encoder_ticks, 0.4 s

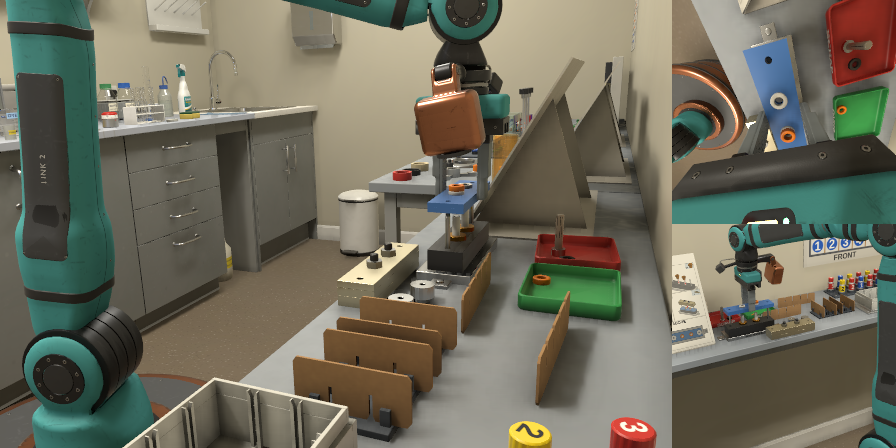R joints -40 -1 107 0 74 107, 504 369 100, 0 0 -100, 92 38 0, 43. Camera 952 -253 244, -73 65 -24, 67 74 -4
1595,2037,3268,2048,2886,3269,43

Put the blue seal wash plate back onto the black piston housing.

1595,2039,3276,2048,2875,3269,34
